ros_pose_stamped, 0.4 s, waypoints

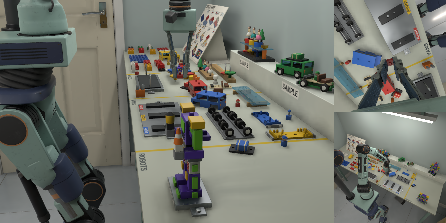R 422 -18 110, 0 0 -100, -98 22 0, 17. Base. Camera 229 -1120 349, 13 94 -32, 99 -14 -1
pose: {position: {x: 0.4222, y: -0.0179, z: 0.1099}, orientation: {x: 0.626, y: -0.780, z: 0.000, w: 0.000}}
gripper: {position: 0.0174}
base: {forward: 0.0000, left: 0.0000, turn_left: 0.000}

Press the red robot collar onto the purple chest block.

pose: {position: {x: 0.4024, y: -0.1619, z: 0.1415}, orientation: {x: 0.648, y: -0.762, z: -0.001, w: 0.001}}
gripper: {position: 0.0084}
base: {forward: 0.0001, left: 0.0001, turn_left: 0.000}
